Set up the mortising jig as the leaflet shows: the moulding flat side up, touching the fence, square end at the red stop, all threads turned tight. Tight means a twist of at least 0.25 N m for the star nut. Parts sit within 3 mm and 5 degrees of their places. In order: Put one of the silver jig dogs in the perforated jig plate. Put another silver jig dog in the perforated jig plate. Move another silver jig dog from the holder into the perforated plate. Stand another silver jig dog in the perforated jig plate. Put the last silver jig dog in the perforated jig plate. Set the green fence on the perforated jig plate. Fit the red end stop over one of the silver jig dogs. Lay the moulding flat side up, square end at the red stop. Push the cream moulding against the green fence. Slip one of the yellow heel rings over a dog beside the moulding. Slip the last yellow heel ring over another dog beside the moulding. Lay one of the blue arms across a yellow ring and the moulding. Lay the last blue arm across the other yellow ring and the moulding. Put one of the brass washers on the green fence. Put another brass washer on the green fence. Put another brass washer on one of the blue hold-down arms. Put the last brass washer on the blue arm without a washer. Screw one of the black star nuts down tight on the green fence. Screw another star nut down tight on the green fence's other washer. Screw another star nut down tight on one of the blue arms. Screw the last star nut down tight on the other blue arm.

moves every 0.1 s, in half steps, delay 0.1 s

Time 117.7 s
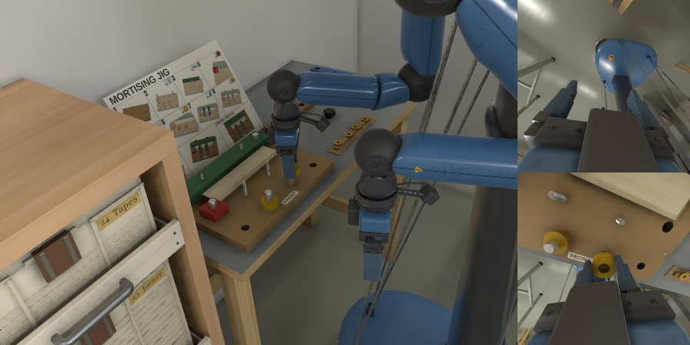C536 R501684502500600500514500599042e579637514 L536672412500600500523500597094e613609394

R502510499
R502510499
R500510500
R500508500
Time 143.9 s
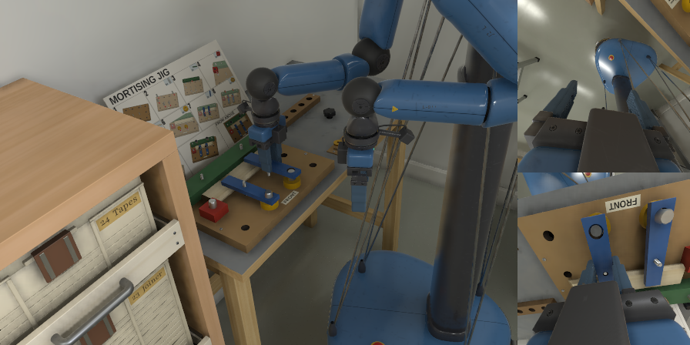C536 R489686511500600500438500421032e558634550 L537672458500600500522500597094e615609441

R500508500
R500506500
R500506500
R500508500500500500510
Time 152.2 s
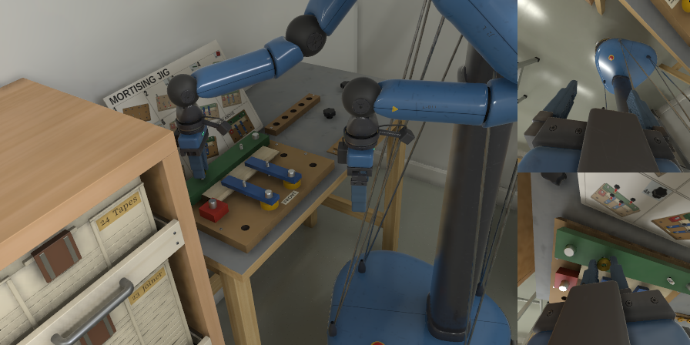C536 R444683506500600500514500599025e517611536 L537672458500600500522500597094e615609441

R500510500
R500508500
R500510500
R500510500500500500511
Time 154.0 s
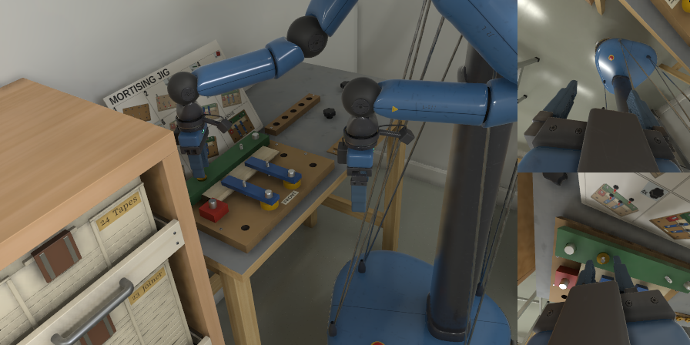C536 R445681507500600500513500599036e518612537 L537672458500600500523500597094e615609441

R561484533501484497500
R586490545500480500500
R602494554500478500500
R611500557500476500500
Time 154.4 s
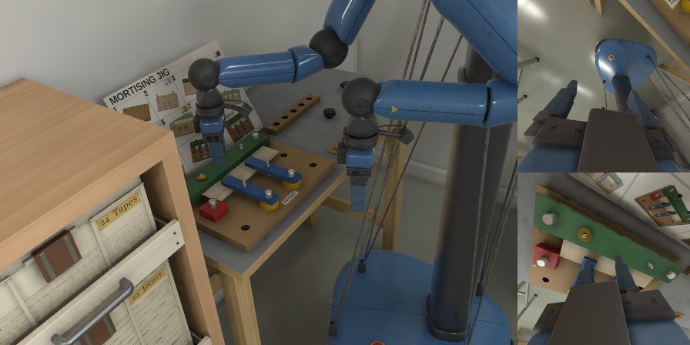C536 R459677514500600500500500600040e531623543 L537672458500600500523500597094e615609441

R611504557500476500500
R610510556502478499500
R609514557501478497500
R609518557501476497500
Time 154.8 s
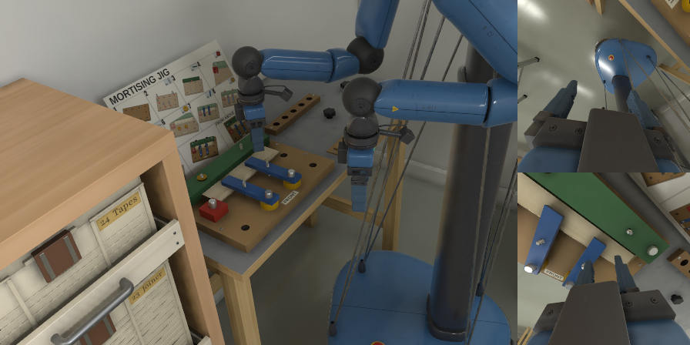C536 R484678527500600500483500599040e555634553 L537672458500600500522500597094e615609441

R610520556502476499500
R610522556500478500500
R609524557500478500500
R609524557502476499500
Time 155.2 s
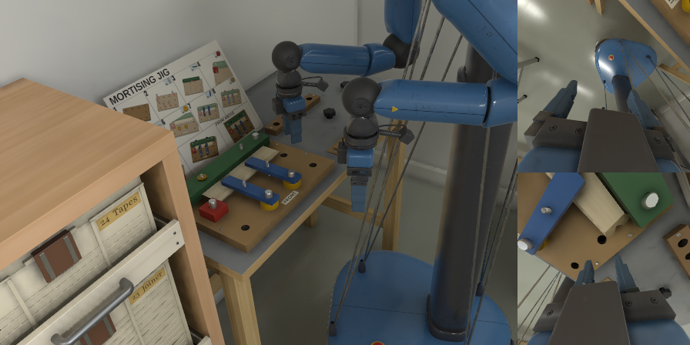C536 R507683539500600499466501594040e580637562 L537672458500600500523500597094e615609441

R609524557502476499500
R605524554500478500500
R604524553500478500500
R592522546502480499500
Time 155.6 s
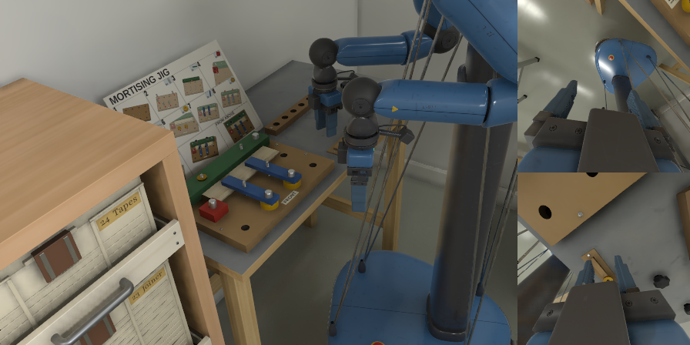C536 R531688552500600499450500587040e607631567 L537672458500600500523500597094e615609441

R574520537502482499500
R545516523500488500500
R522512511500494500500
R506508505
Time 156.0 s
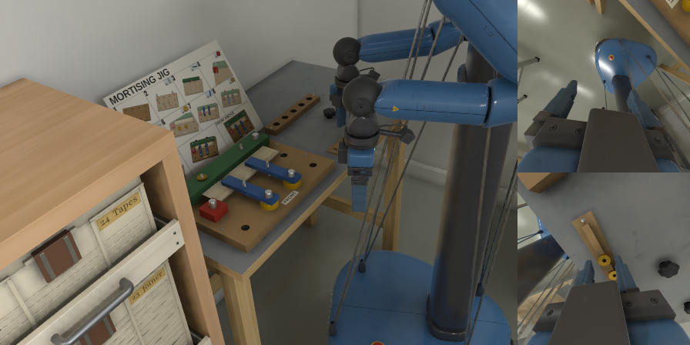C536 R545692558500600500440500580040e624623563 L537672458500600500522500597094e615609441

hold
hold
hold
R502508499
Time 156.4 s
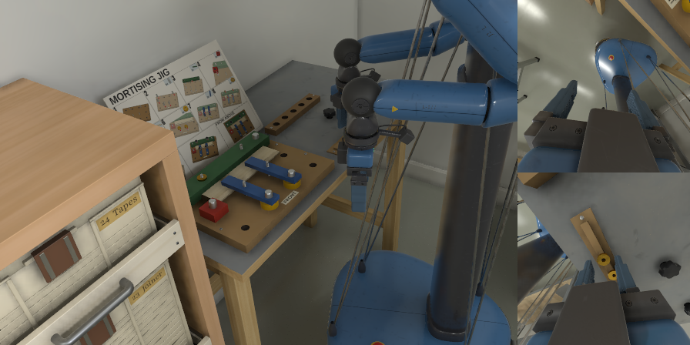C536 R545693559500600500440500580040e624623562 L537672458500600500523500597094e615609441

R502518499
R500520500
R498518501
hold
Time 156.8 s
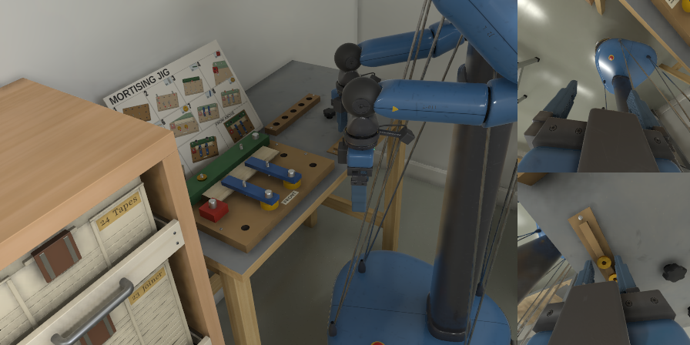C536 R545696559500600500440500580040e624623563 L537672458500600500523500597094e615609441

hold
hold
R502500499500500500475
hold
R500502500
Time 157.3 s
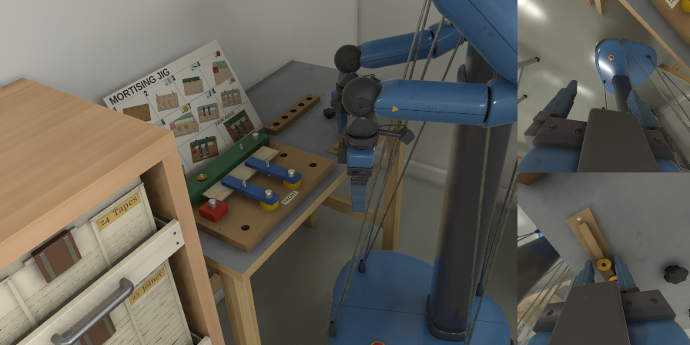C536 R545697559500600500440500580040e624623563 L537672458500600500523500597094e615609441

hold
hold
hold
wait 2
R500492500
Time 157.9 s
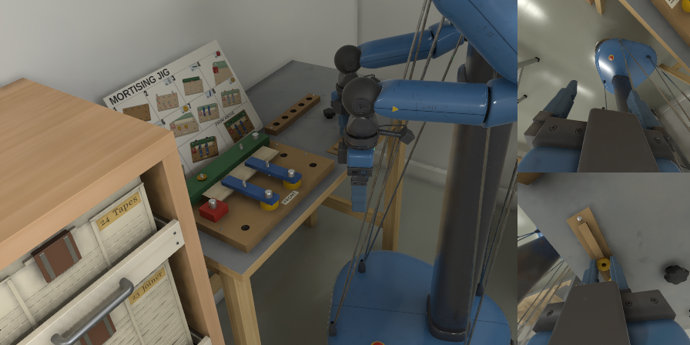C536 R545697559500600500440500580024e624623563 L537672458500600500523500597094e615609441

R497484499
R493478497500502500500
R482472495500506500500
R456468489500516500500
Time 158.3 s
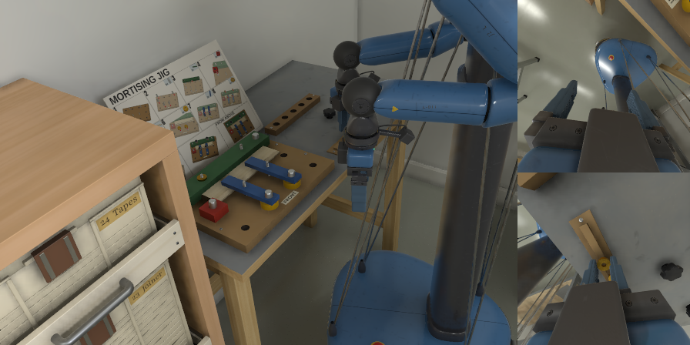C536 R544694558500600500441500581024e624623563 L537672458500600500522500597094e615609441

R426468480500524500500
R400468474499530498500
R382466469499532498500
R374466465500534500500
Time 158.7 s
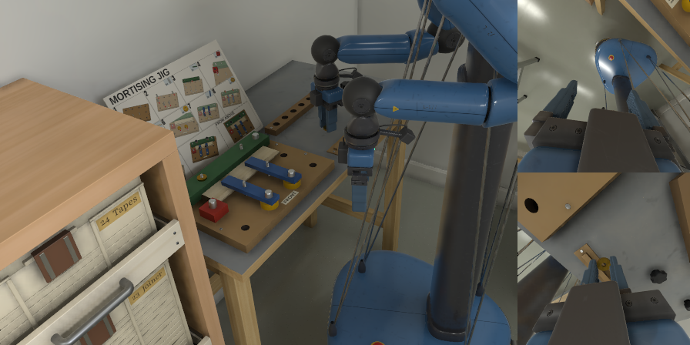C536 R527686554500600500458500591024e609630564 L537672458500600500522500597094e615609441

R373468466500534500500
R373472466500534500500
R374476465500534500500
R374482465501534502500
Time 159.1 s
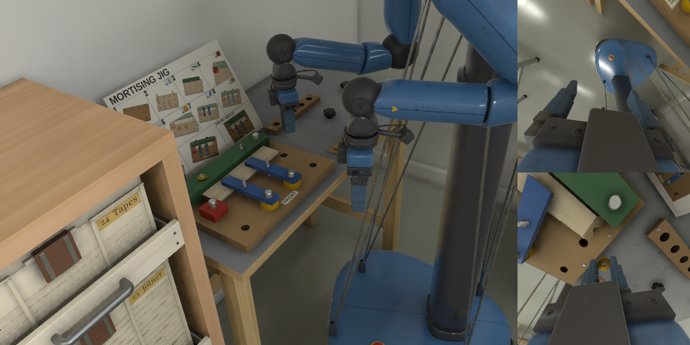C536 R499680546501600500482500598024e579637561 L537672458500600500523500597094e615609441

R378490467499534503500
R394500473498532501500
R415508478498526501500
R447512486501518502500
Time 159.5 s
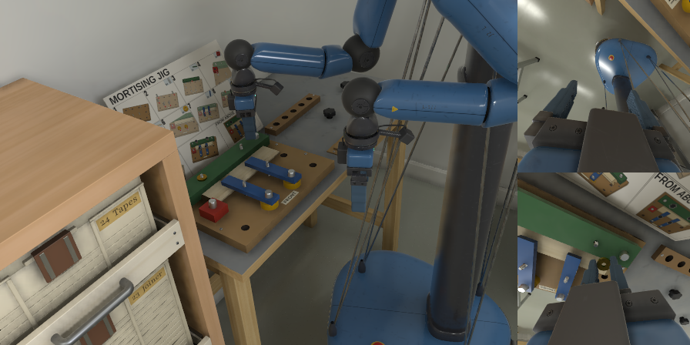C536 R474679539501600500507500600024e553634556 L537672458500600500523500597094e615609441

R476512492501510502500
R493506497
hold
R501500502
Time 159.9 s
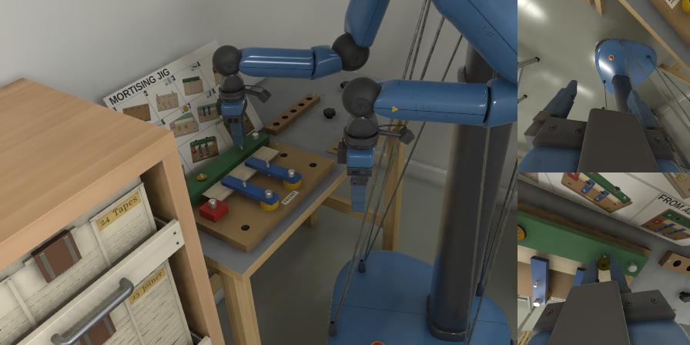C536 R468681538500600500514500599024e546631554 L537672458500600500523500597094e615609441

hold
hold
hold
R502502499
R502506499
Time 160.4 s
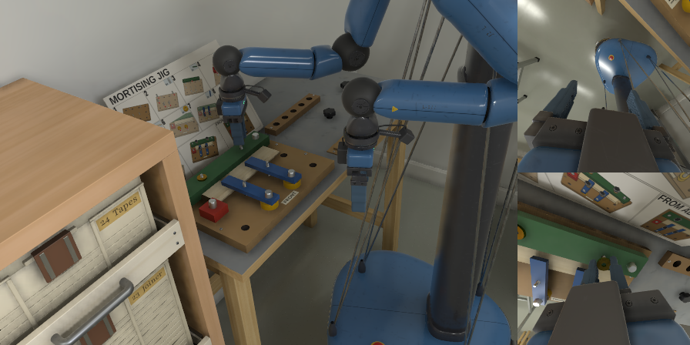C536 R468681538500600500514500599024e546631554 L537672458500600500522500597094e615609441

R502510499
R500510500
R500510500
R500510500
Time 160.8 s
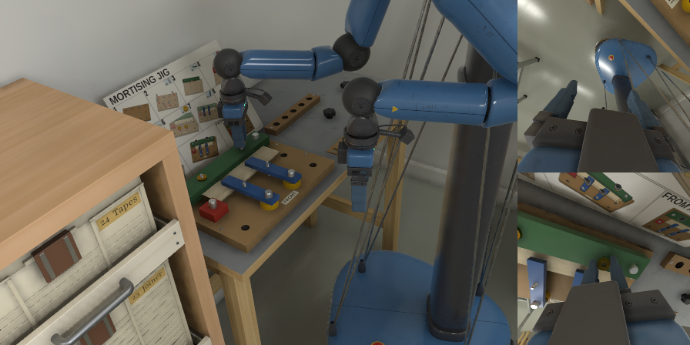C536 R469683538500600500514500599024e546632554 L537672458500600500522500597094e615609441

R501510502
R500508500
R500508500
R500510500
